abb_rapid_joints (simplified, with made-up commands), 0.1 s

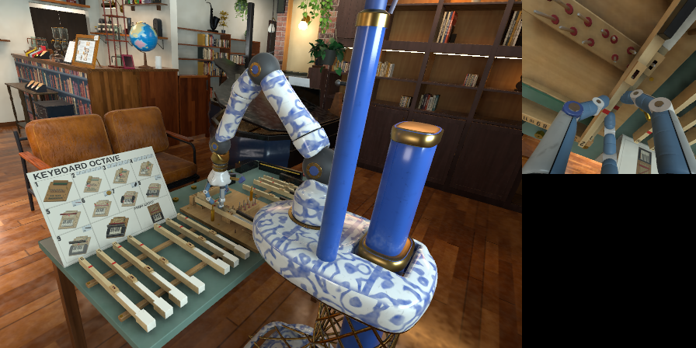R joints -3 37 -1 117 -6 22 -84, 480 2 74, 6 -5 -100, -3 100 -5, 23, tips 0 -8 146, 21 14 146, -21 14 146. Torso joints 574. Base. Camera -282 758 650, 55 -74 -38, -78 -62 8
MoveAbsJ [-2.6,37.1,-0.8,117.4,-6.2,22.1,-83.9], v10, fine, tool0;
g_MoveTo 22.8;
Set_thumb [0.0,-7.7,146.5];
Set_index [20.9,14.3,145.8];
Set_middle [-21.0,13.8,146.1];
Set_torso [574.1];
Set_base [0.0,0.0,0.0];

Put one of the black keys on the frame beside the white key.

MoveAbsJ [-2.6,37.1,-0.8,117.4,-6.2,22.2,-84.0], v10, fine, tool0;
g_MoveTo 40.5;
Set_thumb [0.0,-17.2,145.0];
Set_index [30.4,19.8,145.3];
Set_middle [-30.5,19.3,145.6];
